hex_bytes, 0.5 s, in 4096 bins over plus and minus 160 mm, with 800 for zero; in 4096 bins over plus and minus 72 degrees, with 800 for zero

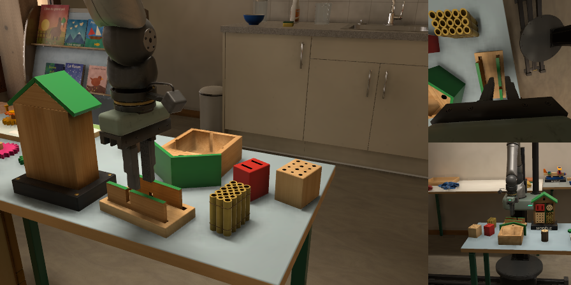R -121 288 592, 1 100 0, -57 0 -82, 23. Camera 376, 0 36 93, 100 0 0

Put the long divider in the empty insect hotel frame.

7F37F9897800800800C99
